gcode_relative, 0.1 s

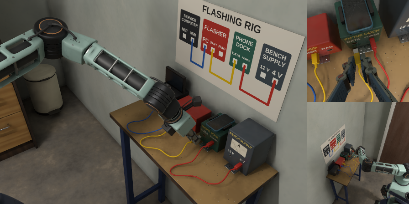R 700 -65 54, 53 8 -84, 14 -99 -1, 14. Camera 244 -634 745, 37 71 -60, 88 -47 0

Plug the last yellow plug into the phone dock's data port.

G91 G1 X3.7 Y0.3 Z0.0 A0.0 B0.0 C0.0 S0.0
